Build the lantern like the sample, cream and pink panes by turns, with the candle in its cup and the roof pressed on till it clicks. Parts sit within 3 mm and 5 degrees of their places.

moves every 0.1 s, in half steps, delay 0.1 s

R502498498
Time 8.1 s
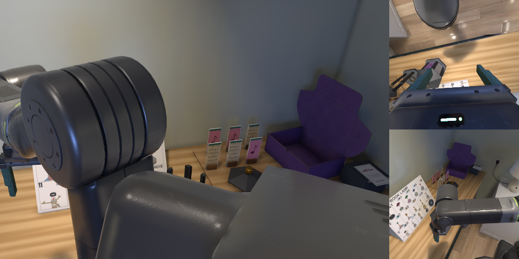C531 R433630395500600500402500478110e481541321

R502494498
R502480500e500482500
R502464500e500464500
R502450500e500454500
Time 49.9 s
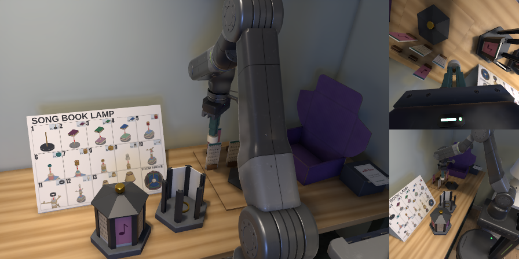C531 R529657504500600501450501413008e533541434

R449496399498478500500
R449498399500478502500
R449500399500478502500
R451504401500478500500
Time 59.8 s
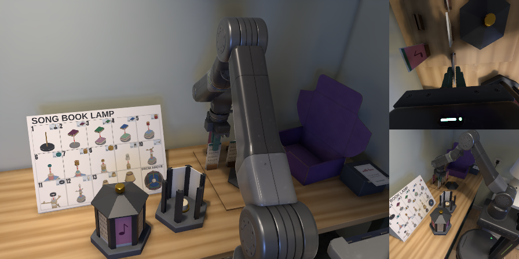C531 R535682522499600503531503405007e533559453

hold
hold
R500480498
R500460496
R500442494500502500500
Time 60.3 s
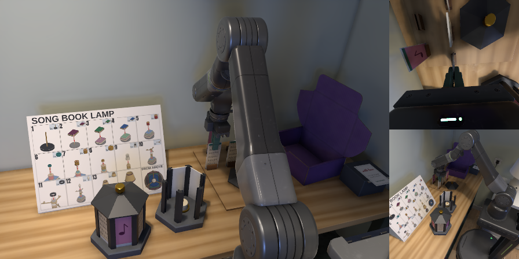C531 R534682522499600503531503405002e533559452

R497436490500504500500
R491424481498512500500
R484414465498522500500
R475414450500530500500
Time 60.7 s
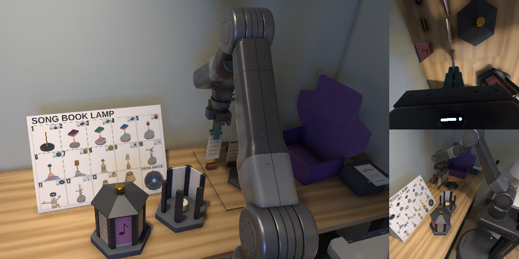C531 R534668520499600503527503404002e534551445

R468420436500534500500
R461432424498536500500
R460444418498536500500
R456456413498536500500
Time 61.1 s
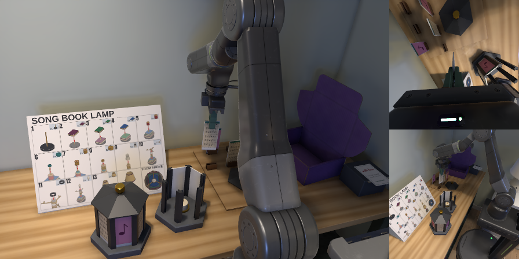C531 R527651507500600503503503400002e533539430

R454466409498536502500
R452474405498536502500
R452482405498536500500
R452486405498538500500
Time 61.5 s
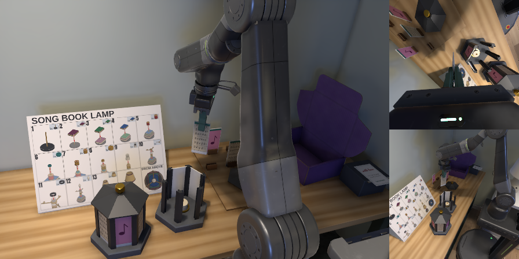C531 R517643488500600502477502403002e532530413

R452490405496538500500
R451494403498536500500
R452498405498534500500
R458504417498532500500
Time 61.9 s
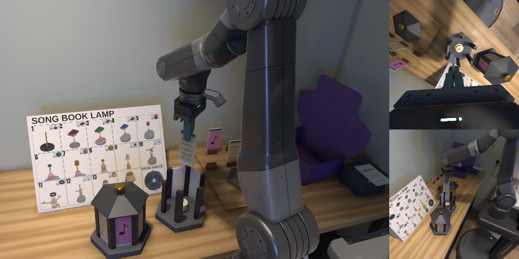C531 R508641471501600501454501411002e531525400

R465510432498526502500
R477516455498518502500
R488518475498510500500
R495512490
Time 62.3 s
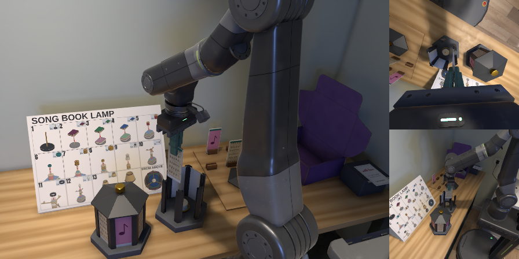C531 R499643454500600500436501424002e531523392

hold
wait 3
R502500500
hold
R502500500
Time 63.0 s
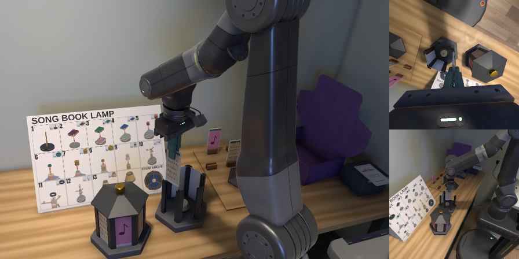C531 R498645453501600500434500425002e530524393

R502500500
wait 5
R502502500
R500506500
R500508498
R500510498
